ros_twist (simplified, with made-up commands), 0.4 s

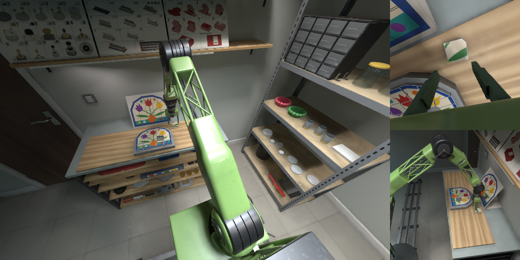R 918 44 955, -1 0 -100, -20 -98 0, 72. Base. Camera 17 167 1740, 67 -24 -70, -34 -94 0

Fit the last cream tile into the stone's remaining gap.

twist: {linear: {x: 0.055, y: -0.037, z: -0.064}, angular: {x: 0.00, y: -0.01, z: -0.08}}
gripper: {position: 0.072}
cmd_vel: {linear: {x: 0.000, y: 0.000}, angular: {z: 0.000}}
